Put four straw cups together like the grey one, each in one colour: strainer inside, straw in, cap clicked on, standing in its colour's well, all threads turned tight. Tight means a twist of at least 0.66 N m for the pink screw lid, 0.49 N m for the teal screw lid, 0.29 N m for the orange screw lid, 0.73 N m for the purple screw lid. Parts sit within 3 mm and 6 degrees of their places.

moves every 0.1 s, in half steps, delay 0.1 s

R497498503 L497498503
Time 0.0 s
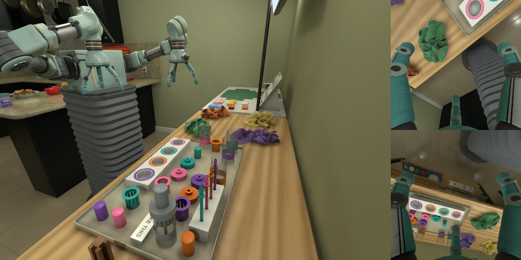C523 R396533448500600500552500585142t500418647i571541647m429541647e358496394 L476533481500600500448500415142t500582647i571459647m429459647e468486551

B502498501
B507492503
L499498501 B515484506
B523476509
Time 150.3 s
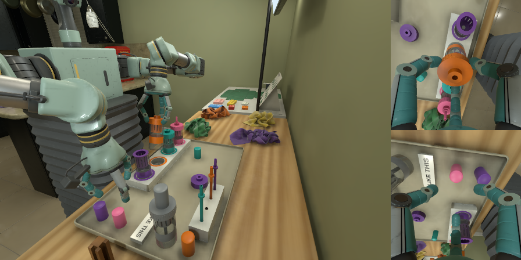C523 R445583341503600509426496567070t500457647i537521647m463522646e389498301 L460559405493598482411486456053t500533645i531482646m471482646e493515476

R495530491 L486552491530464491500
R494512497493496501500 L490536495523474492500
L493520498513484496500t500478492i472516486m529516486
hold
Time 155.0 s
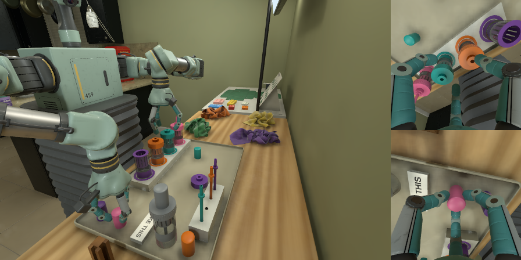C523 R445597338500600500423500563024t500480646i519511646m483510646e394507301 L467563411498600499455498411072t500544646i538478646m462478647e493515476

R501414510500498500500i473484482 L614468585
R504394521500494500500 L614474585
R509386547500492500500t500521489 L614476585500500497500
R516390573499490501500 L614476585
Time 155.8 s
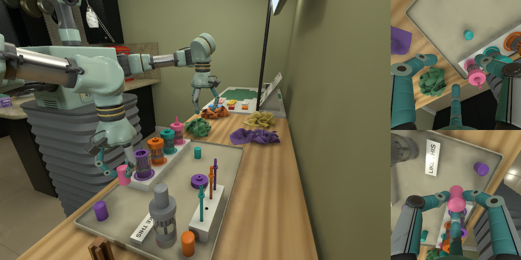C523 R449570353500600500418500558023t500481646i518511646m483509646e400491306 L505554438499600500455499411072t500544646i538478646m462478647e492504507

R530456634500488500500 L578484559
R532460635500488500500 L557486543
R532466638501488499500 L532490525
R532470638503488500500
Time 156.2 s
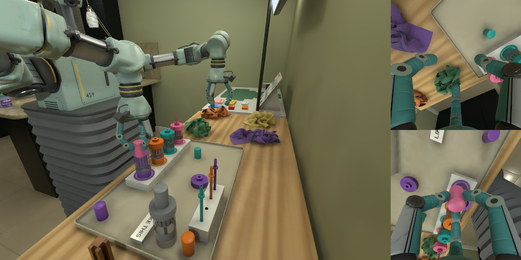C523 R454562375500600499415501552023t500481646i518511646m483509646e417485319 L520551448499600499455499411072t500544646i538478646m462478647e491502512

R533472637503488500500
R532474635501488501500
R532474635500488500500
R530474637500488500500
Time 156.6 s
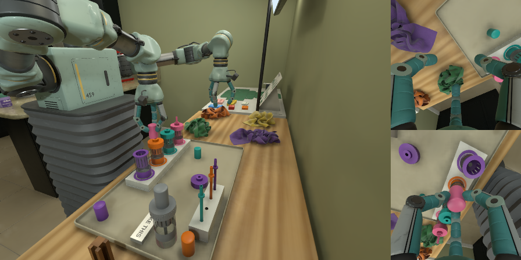C523 R460558397500600500411500546023t500481646i518511646m483509646e432482335 L522551450500600500455500411072t500544646i538478646m462478647e490501513

R530472637501488499500
R532472635501488499500
R532472635501488499500
R532474632501490499500
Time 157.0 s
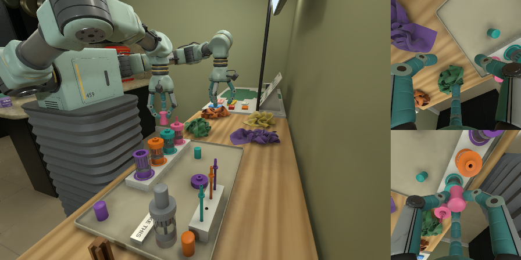C523 R467553423499600499408500539023t500481646i518511646m483509646e445479361 L522551450500600500455500411072t500544646i538478646m462478647e490501513

R529474627501490499500
R527476615501490499500
R520480594
R514486567501494499500
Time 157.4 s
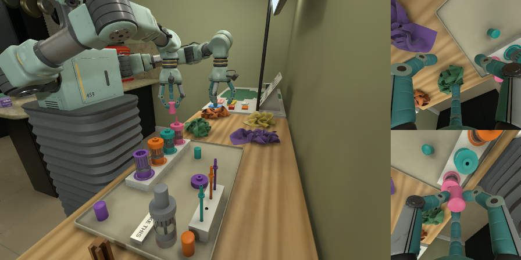C523 R472549443500600500406500534023t500481646i518511646m483509646e448479380 L522551450500600500455500411072t500544646i538478646m462478647e490501512

R506490538
hold
hold
hold
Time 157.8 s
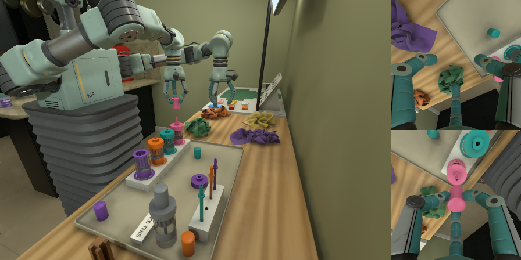C523 R474548450500600500405500532023t500481646i518511646m483509646e448479385 L522551450500600500455500411072t500544646i538478646m462478647e490501512

hold
Ri474483482m528485481
hold
hold
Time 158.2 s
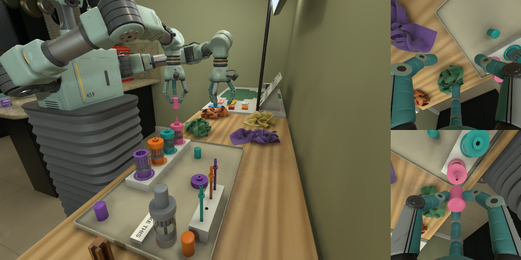C523 R474548450500600500405500532023t500481646i518510646m483510646e449479385 L522551450500600500455500411072t500544646i538478646m462478647e490501512

R496498496 L494496497
L496496496
R496498496
hold
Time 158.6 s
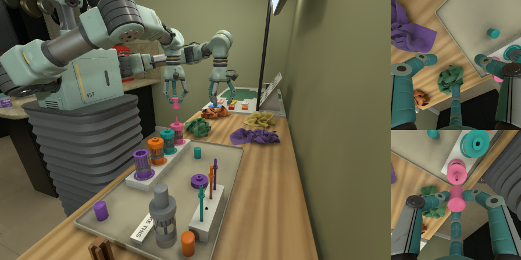C523 R474548450500600500405500532023t500481646i518510646m484510646e448479385 L522550450500600500455500411072t500544646i538478646m462478647e490501512

L496498498
R496498498
hold
R496502496
R497512491
R499524487
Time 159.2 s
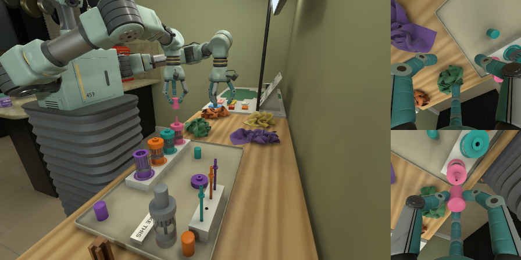C523 R474548450500600500405500532023t500481646i518510646m484510646e449479385 L522551450500600500455500411072t500544646i538478646m462478647e490501512

R498538483
R499548482
R498554486i473485482
R497554491
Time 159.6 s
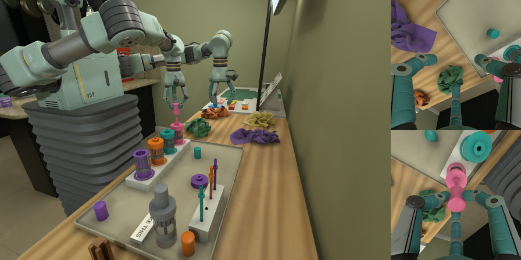C523 R474555447500600500405500532023t500481646i518510646m484510646e450482383 L522551450500600500455500411072t500544646i538478646m462478647e490501512

R496548496
R496538498500494500500
R496526498500480500500
R496516498500464500500
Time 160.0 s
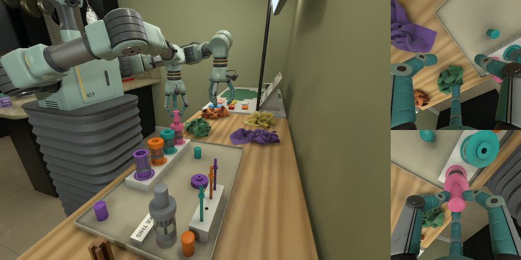C523 R474563447500600500404500529023t500481646i518511646m484510646e452488382 L522551450500600500455500411072t500544646i538478646m462478647e490501512

R496510498500456500500
R496504498500452500500
R496504498500452500500
R496504498500450500500
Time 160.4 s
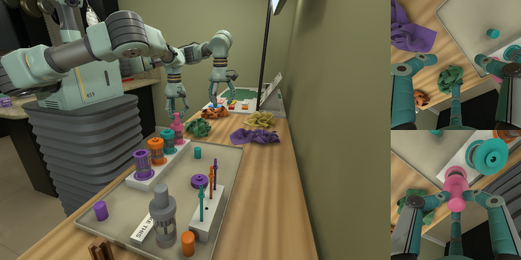C523 R474565447500600500400500503023t500481646i518511646m484510646e452488382 L522551450500600500455500411072t500544646i538478646m462478647e490501512

R496504498500450500500
R496504498500456500500
hold
hold
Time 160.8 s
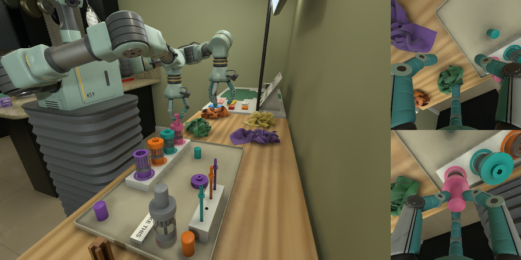C523 R474566447500600500402499480023t500481646i518511646m484510646e452488383 L522551450500600500455500411072t500544646i538478646m462478647e490501512

R497498500501496499500
hold
hold
R497496497500500500500
